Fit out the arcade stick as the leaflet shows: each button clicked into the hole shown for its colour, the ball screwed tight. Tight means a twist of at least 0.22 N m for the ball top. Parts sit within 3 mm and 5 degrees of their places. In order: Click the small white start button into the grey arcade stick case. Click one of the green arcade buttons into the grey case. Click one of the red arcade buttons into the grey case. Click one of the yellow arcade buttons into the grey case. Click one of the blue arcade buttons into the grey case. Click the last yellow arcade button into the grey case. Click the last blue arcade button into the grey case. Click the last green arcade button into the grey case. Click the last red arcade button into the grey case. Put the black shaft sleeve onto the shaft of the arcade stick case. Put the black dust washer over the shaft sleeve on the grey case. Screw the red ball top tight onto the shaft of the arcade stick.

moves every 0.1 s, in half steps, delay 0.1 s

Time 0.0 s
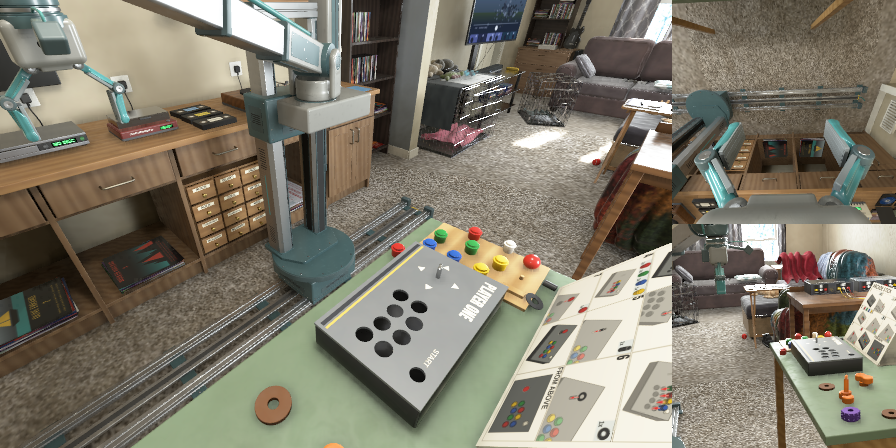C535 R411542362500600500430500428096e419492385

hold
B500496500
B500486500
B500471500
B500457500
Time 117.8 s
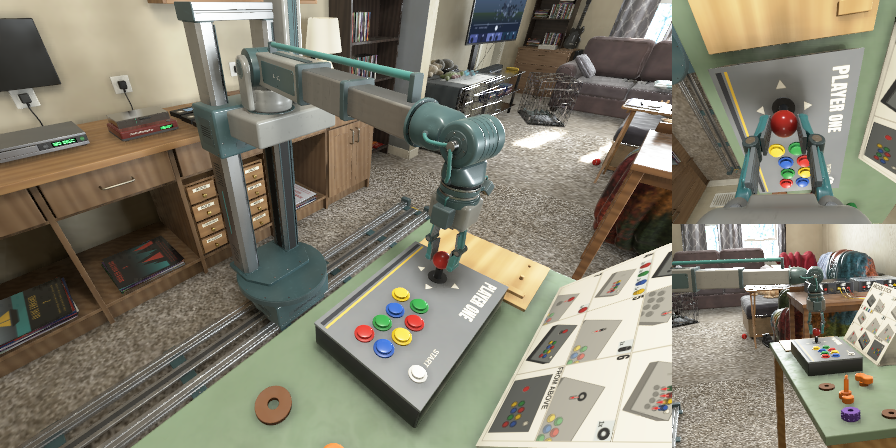C535 R552604365500600500557500418033e539547387

R500504500500636500500
R500504500500636500500
R500504500500634500500
R502504500500634500500
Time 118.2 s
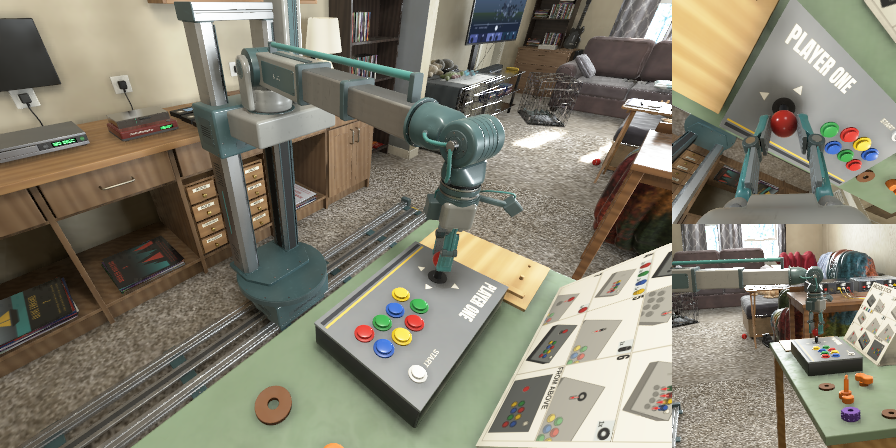C535 R552604365500600500480500402033e539547387

R502504500500636500500
R502504500500636500500
R502504498500636500500
R502504498500636500500
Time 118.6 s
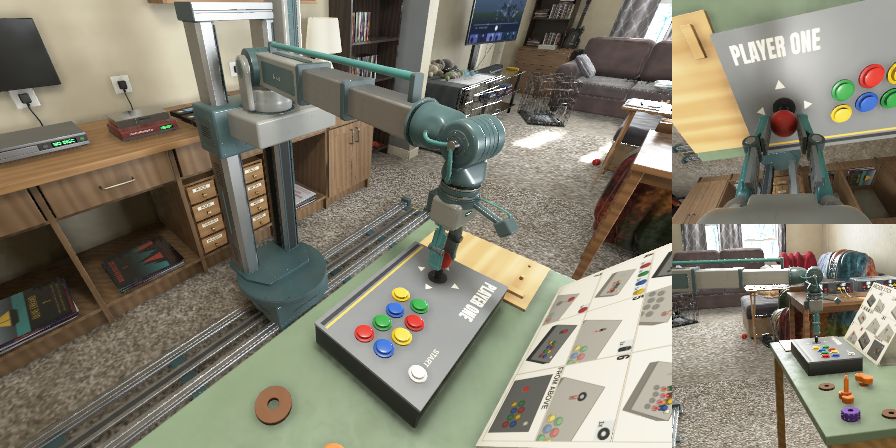C535 R553604366500600500416500446033e539547387

R502504498500636500500
R502504498500636500500
R500504498500634500500
R500504498500634500500
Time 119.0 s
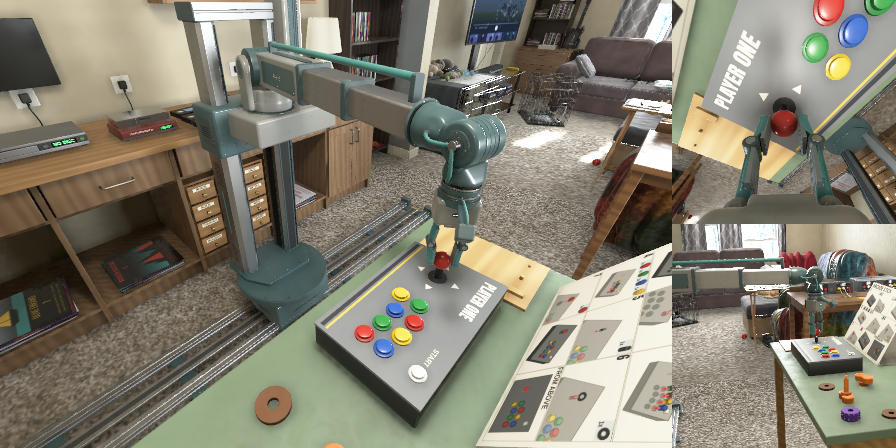C535 R553604366500600500403500524033e540547387

R500504498500636500500
R500504498500636500500
R500504498500636500500
R500504498500636500500
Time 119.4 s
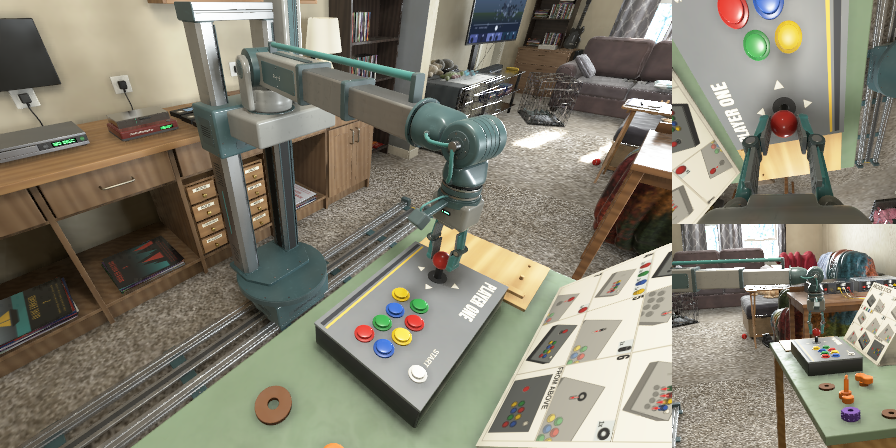C535 R553604366500600500450500587033e540547387

R500504498500636500500
R498504498500636500500
R498504498500634500500
R498504498500628500500
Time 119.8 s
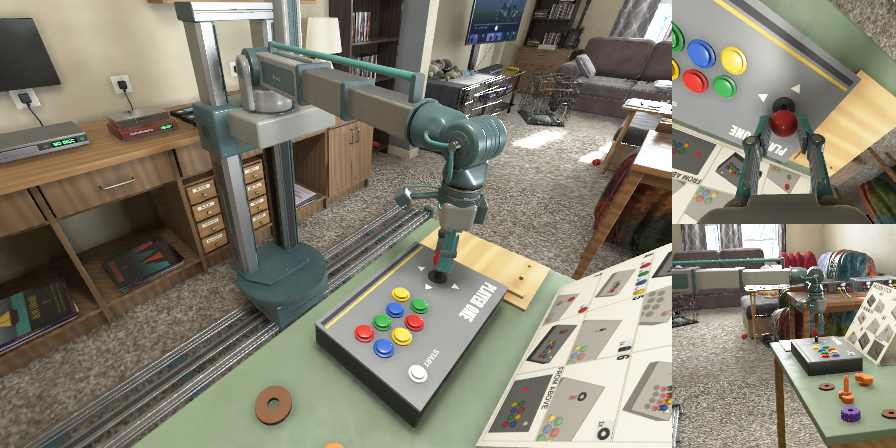C535 R553604365500600500529500596033e540547386

R498504498500590500500
R498504500500548500500
hold
hold
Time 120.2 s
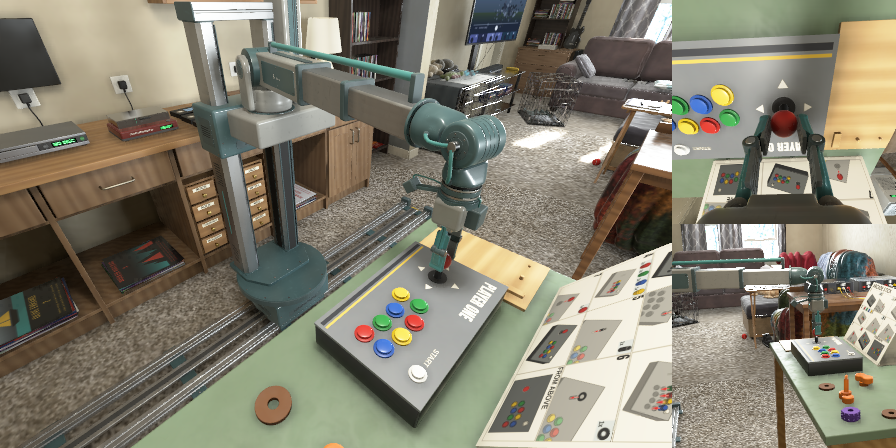C535 R553604365500600500570500571033e539547386

hold
R498504500500500500514
R498504500500500500510
hold
hold
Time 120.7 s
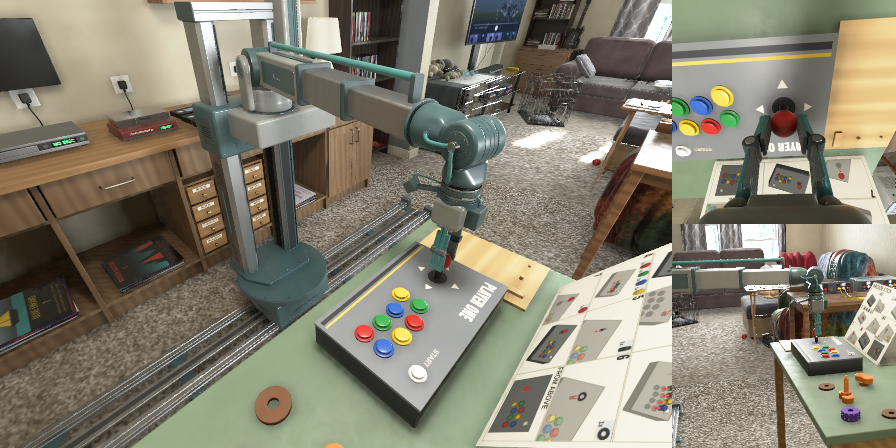C535 R553604365500600500571500570036e539547386

R500500500
hold
R500500500500492500500
R500500500500454500500
R500500500500410500500
